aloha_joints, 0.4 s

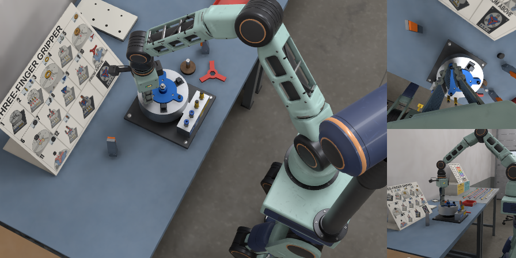R joints 24 42 33 97 -28 50 -26, 547 -5 129, -1 0 -100, 72 -69 -1, 9. Torso joints 409. Base. Camera 49 682 1849, 17 -35 -92, -89 -47 1
[0.428, 0.732, 0.578, 1.697, -0.495, 0.870, -0.448, 0.06, 0.409, 0.000, 0.000, 0.000]

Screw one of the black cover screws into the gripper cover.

[0.292, 0.688, 0.390, 1.691, -0.339, 0.835, 0.196, 0.00, 0.409, 0.000, 0.000, 0.000]
